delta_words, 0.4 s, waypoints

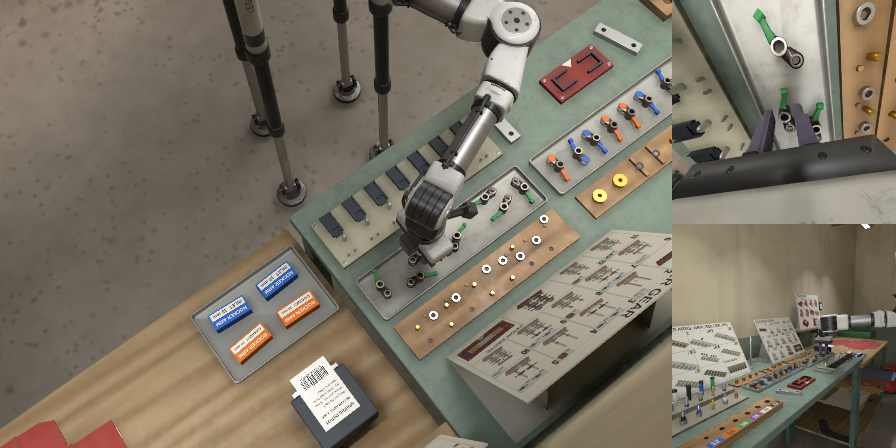R 92 1356 487, 0 100 1, 56 1 -83, 27. Base. Camera 2236, -5 93 37, 100 5 0

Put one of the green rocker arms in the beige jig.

R up 4 close 18 B500500500
